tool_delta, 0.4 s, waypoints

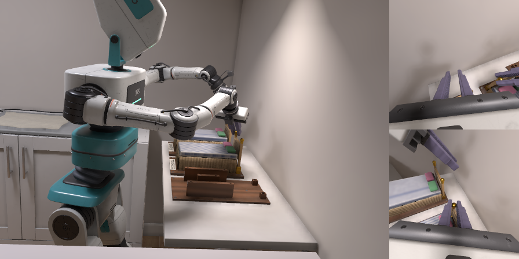R 221 404 1470, 30 71 64, 91 -1 -42, 15. L 263 367 1612, 70 70 -10, -15 1 -99, 24. Base. Camera 1473, 3 27 96, 100 -10 0

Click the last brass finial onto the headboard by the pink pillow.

R498500501501495500485 L500499502500500500500 B500500500
